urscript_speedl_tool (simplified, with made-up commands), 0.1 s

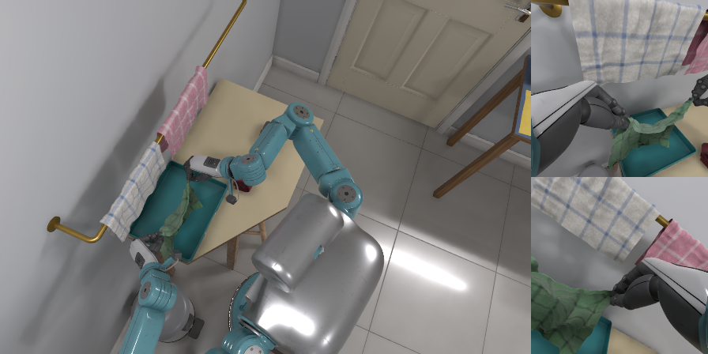R -114 1118 478, -41 91 0, -83 -37 42, 0, tips 14 40 125, 22 50 125, 5 52 125. L -193 1119 292, 29 73 62, 92 -4 -38, 0, tips 12 -41 126, 22 -49 125, 4 -49 126. Base. Camera 2213, 9 91 40, 100 -10 0

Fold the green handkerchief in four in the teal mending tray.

right: speedl(in_tool([0.000, 0.000, 0.000, 0.00, 0.00, 0.00]), a=5)
right: rq_move(255)
right: set_thumb([0.000, 0.000, 0.000])
right: set_index([0.000, 0.000, 0.000])
right: set_middle([0.000, 0.000, 0.000])
left: speedl(in_tool([0.005, 0.001, -0.006, 0.11, -0.74, 0.42]), a=5)
left: rq_move(255)
left: set_thumb([0.000, 0.000, 0.000])
left: set_index([0.000, 0.000, 0.000])
left: set_middle([0.000, 0.000, 0.000])
set_base([0.000, 0.000, 0.00])
